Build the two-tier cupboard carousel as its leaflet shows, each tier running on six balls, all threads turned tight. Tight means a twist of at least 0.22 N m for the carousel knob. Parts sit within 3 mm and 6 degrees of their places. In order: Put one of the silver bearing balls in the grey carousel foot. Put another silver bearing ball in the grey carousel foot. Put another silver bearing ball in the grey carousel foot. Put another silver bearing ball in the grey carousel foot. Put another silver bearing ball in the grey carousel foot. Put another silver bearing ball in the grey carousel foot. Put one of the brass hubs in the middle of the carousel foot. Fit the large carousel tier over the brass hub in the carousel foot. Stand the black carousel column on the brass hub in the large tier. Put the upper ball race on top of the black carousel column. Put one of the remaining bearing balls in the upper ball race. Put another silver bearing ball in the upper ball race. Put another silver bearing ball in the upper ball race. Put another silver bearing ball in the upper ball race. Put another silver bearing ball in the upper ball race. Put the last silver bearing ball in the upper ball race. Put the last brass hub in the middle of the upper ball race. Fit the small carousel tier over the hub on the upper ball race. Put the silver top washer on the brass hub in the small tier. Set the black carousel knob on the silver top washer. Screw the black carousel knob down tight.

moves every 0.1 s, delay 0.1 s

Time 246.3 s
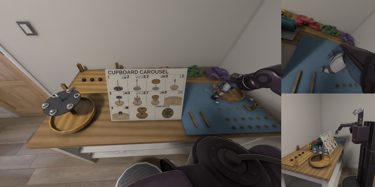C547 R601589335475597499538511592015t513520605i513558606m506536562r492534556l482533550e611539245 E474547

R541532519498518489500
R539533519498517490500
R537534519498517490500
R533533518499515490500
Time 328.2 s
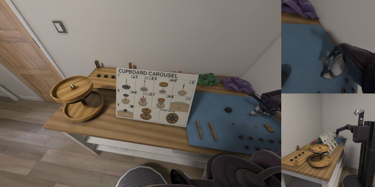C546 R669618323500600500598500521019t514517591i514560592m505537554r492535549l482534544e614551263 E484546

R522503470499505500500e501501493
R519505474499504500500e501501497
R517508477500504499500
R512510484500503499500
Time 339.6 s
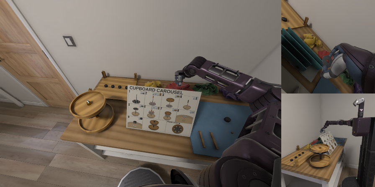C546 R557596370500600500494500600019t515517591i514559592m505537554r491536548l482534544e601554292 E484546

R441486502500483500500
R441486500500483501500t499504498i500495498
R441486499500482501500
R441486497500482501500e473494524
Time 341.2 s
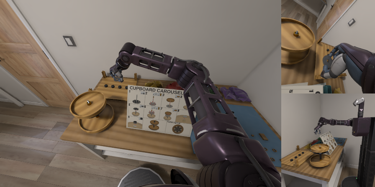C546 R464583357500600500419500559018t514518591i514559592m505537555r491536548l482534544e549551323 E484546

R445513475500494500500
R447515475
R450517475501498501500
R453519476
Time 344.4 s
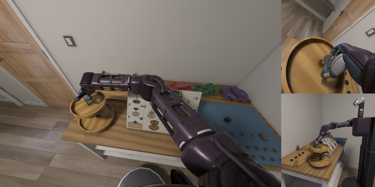C546 R424606338499600499415500553018t514518591i514559592m505537554r491536548l482534544e512561318 E484546

R499508499
R499505499
R500502499
hold
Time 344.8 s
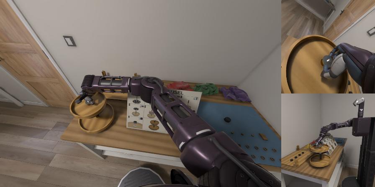C546 R424609338499600499415500553018t514518591i514559592m505537554r491536548l482534544e512563318 E484546

R500500499
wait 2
Rt500501499i501497499
Rt501500500i500499500
Rt500498500i500502500
Rt499495500i499504500
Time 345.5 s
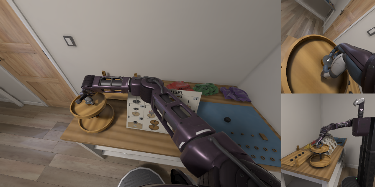C546 R424609338499600499415500553019t514517591i514560592m505537554r491536548l482534544e512563318 E484546

Rt499492500i499508499m500500502r500500501l500500501
Rt497493500m500499505r500500503
Rt499498500m500499506r500498505l500499504
Ri500501500m500500505
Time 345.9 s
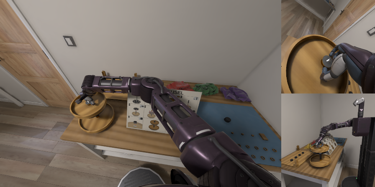C546 R424609338499600499415500553029t513510591i513567591m505537556r491536549l482534545e512563318 E484546

R500496499r500500503l500500503
R500490499m500500502r500500502l500500501
R500482498r500500502l500500501
R500476498m500500501
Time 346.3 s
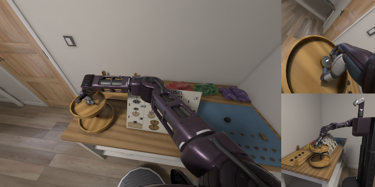C546 R424607338499600499415500553029t513511591i513568591m505537561r491535554l482534548e512563318 E484546

R500479498
Rl501500501
R499497499
hold
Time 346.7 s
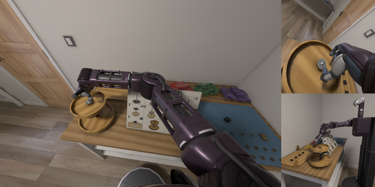C546 R424600338499600499415500553029t513511591i513568591m505536562r492534555l482533549e512559318 E484546

hold
hold
Rt501499503i500502505
Rt502493509i499509511
Rt502486512i499516512
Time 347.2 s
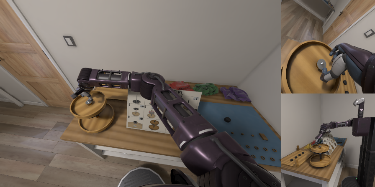C546 R424600338499600499415500553030t513510592i513569594m505536562r492534555l482533549e512559318 E484546

R500499499t498482510i500515508
Rt499486504i501512502
hold
Rt500496499
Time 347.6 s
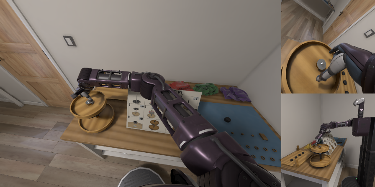C546 R424600338499600499415500553058t513492604i513588604m505536562r492534555l482533549e512559318 E484546

hold
hold
R505490499t500516502i500489502
R511480500501501501500i500488502e514488505
R526475503501503503500t500515501i500488501e529485510
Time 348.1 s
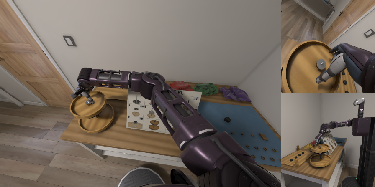C546 R426598338499600499415500553052t513496604i513584605m505536562r492534555l482533549e514557319 E484546

R541477505502504504500t500510500i500489500
R552481506502505505500t500500499i500494500
R557482506502507505500t500505500i500495500m500500499r500500499
R558486505501508505500i500497500m500501500r500499500
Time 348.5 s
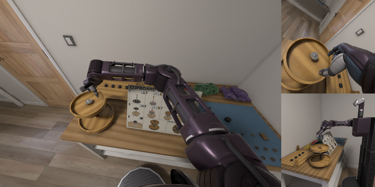C546 R439589340494600502418494557034t513508605i513572606m505536562r492534555l482533549e529553323 E484546

R557488505501508504500t500503500i500498500m499500500
R557489505500509504500t500507499i500493499m500500498r500500498l500500499e557497493
R557490504500510504500t500501500i500498500m500499500r500501500l500499500
R558490503499511504500t500506499i500493499m500500499r500501499l500500499
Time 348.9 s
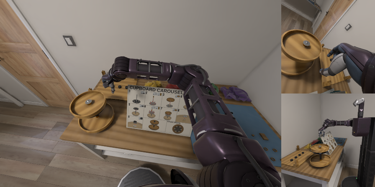C546 R462584343487599505426487566029t513511605i513568605m505537562r492533555l482533549e552553322 E484546

R558491502499511504500t500498500i500502500m500500502r500500501l500500501
R559491502498512503500m500500501r500500501l500500501
R558492501498513503500
R558493500497514503500
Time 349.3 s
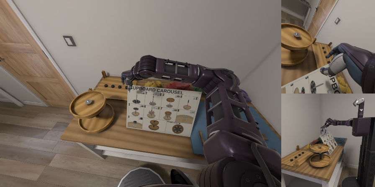C546 R485581345482598506438484577026t513513604i513566605m505536562r492534555l482533550e574553315 E484546

R558493499497515503500e546495466
R558494499497515502500e542494464
R557494498497515502500e538495461
R557495497496515501500e535497460
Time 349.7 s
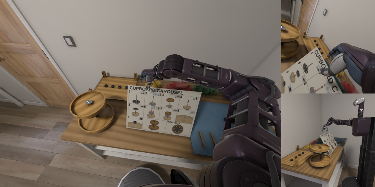C546 R508579345478597506455484588028t513512604i513568605m505536562r492534555l482533550e592553302 E484546

R558495497496515501500e532497458
R557496496497516501500e527496457
R557497495497517500500
R557498493498516500500
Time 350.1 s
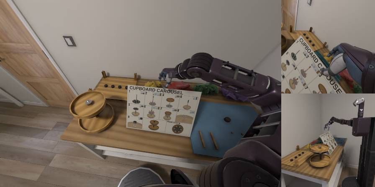C546 R532577344477597507476488596028t513512604i513568605m505536562r492534555l482533550e605551285 E484546

R557499492498516499500
R557500491499517499500
R556501489499517498500
R556504488500517497500
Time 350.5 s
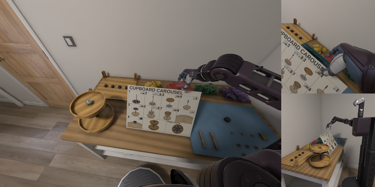C546 R558576341480597510501490600028t513512604i513568605m505536562r492534555l482533550e613550263 E484546

R555506487501517497500
R554510486502517497500e505501457
R553512486502517497500
R552517487502517497500
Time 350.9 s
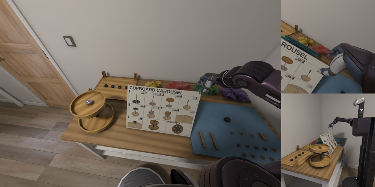C546 R578579337485598515521489597028t513512604i513568605m505536562r492534555l482533550e615549251 E484546

R551521488501518497500
R550524490500518497500
R548527492500518498500e499503484
R547531494499518499500e500505491
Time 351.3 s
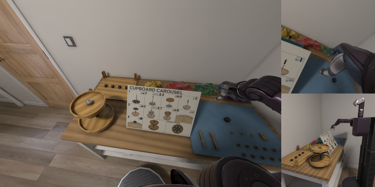C546 R600587332493598519544486589028t513512604i513568605m505536562r492534555l482533550e615549239 E484546

R546534495498519500500e500506500
R544536498497519500500
R542537500496519500500
R541538503495518500500
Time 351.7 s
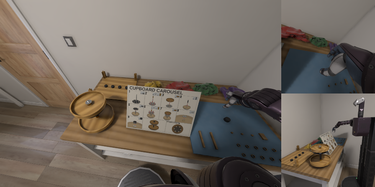C546 R619600330497598518565488575028t513512604i513568605m505536562r492534555l482533550e615551238 E484546

R541540504495519501500
R540540505495519501500
R539540506494519501500
R537541507494518501500
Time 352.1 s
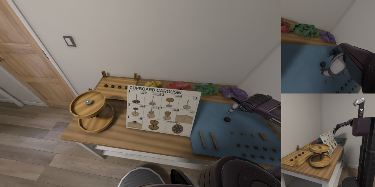C546 R636616331499599512582494557028t513512604i513568605m505536562r492534555l482533550e615552247 E484546

R534540507494517500500
R529535507495515500500
R524530506495512500500
R516523505497509499500
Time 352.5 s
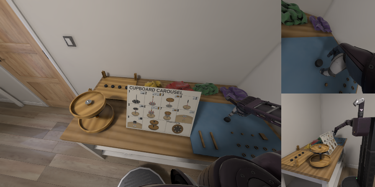C546 R651632332499600504593499537028t513512604i513568605m505536562r492534555l482533550e613555264 E484546

R509518504498506499500
R503511502
R500505500
hold
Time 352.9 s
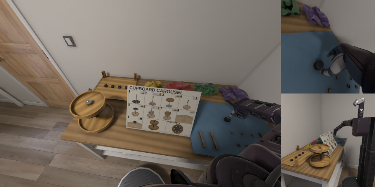C546 R656640334500600500596500528028t513512604i513568605m505536562r492534555l482533550e609558275 E484546

hold
hold
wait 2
R497499500
R497499501
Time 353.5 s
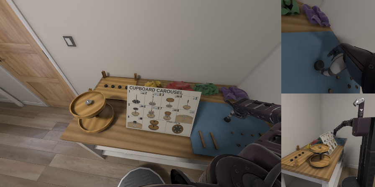C546 R656641334500600500596500528028t513512604i513568605m505536562r492534555l482533550e609558276 E484546

hold
R498499500
hold
hold
R499507499
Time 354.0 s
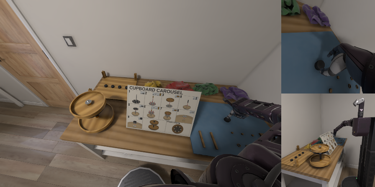C546 R656641334500600500596500528028t513512604i513568605m505536562r492534555l482533550e609558276 E484546

R499515499
R498520499
R498518500t500505500i500495500
R498514500
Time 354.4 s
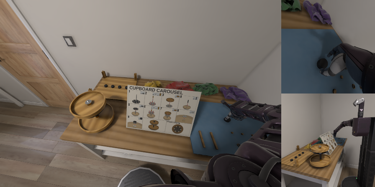C546 R656647334500600500596500528028t513512604i513568605m505536562r492534555l482533550e607560279 E484546

R498508499
R499503499t500504500i500496500
Rt500504500i500496500
Ri500496500
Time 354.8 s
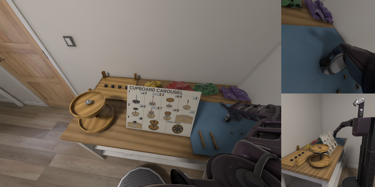C546 R656650334500600500596500528020t513517604i513562605m505536562r492534555l482533550e606563282 E484546

R498499499t500499500i499500500
Rt500504499i500496499
Rt500508498i501491498m500500498r500500498l500500498
Rt500512498i501488498m500500497l501500498
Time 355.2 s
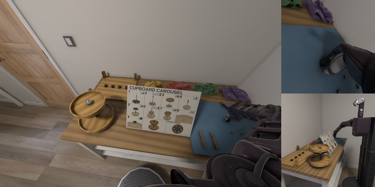C546 R656650334500600500596500528019t513518604i513561605m505536562r492534555l482533550e606563282 E484546

Rr500500497
Ri501489498m500500497l501501498
R497493500t501512498m500500497r500500498
R496482500500499500500r500500498l500500498
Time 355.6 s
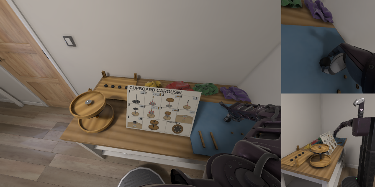C546 R656650334500600500596500528017t513519604i512560605m505536559r492534553l483533547e606563282 E484546

R490469503500495500500i502488497m500500497r500500498l500500498
R481459506500489500500
R473454510500484500500m500500497r500500498l500500498
R468453512500481500500
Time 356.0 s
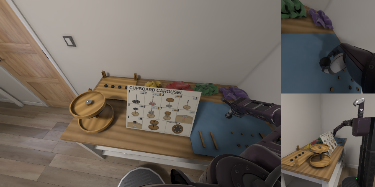C546 R651637336500600500593500537017t513519605i513560605m505536555r492534550l482534545e610557274 E484546

R466455513500480501500
R464456515500479501500m500501499r500501498l500501499
R463458515500479500500
R463460515499479500500
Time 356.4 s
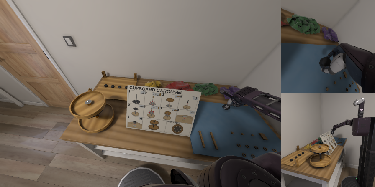C546 R638619341500600500579500561017t513519605i513560605m505537553r492534548l482534544e613554263 E484546

R462462516499479500500
R461464516500480501500
R459466516500480501500
R458467517500480501500
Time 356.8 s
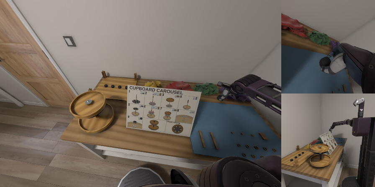C546 R623604348500600500559500581017t513519605i513560605m505537553r492535548l482534544e614552261 E484546

R456469517500480500500
R454470518500480500500
R452473519500480500500
R450476519500479500500
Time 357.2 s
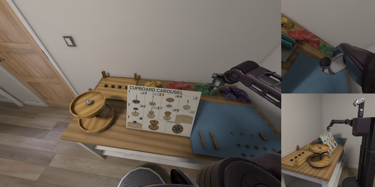C546 R606592355500600500535500594017t513519605i513560605m505537553r492535548l482534544e613552265 E484546

R447479519500480500500
R446482519500481500500
R444485518500481501500
R444488517500481501500
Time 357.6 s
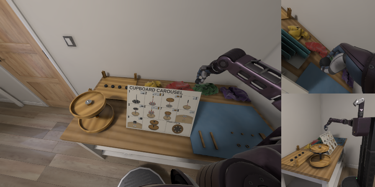C546 R585584362501600500508500600017t513519605i513560605m505537553r492535548l482534544e609551276 E484546

R443491516500482500500e483495530
R442493514500483500500e481493530
R441495511500483500500
R441496509500483501500
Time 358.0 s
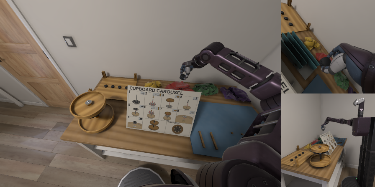C546 R559581369501600500480500598017t513519605i513560605m505537553r492535548l482534544e601549291 E484546

R440497506500483501500
R440498503500484500500
R440497499500484500500
R440497496500484500500e476497522
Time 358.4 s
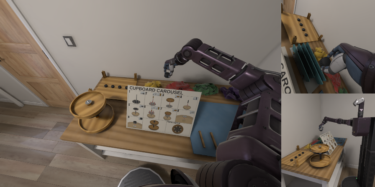C546 R539580371501600499461501592017t513519605i513560605m505537553r492535548l482534544e594548300 E484546

R440496493501483501500e476495520
R441495489501483501500t502512497i501489498r500501499l500501499
R443495486500483500500
R442496484500483500500
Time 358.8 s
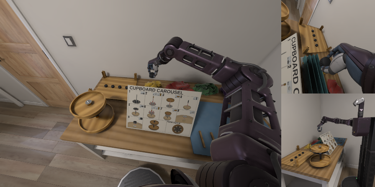C546 R515579368500600500440500580017t514519604i513560605m505537553r492535547l482535543e583547308 E484546

R442496482500483500500
R443497480500483500500e470496515
R444497478500482500500
R444498477500481501500
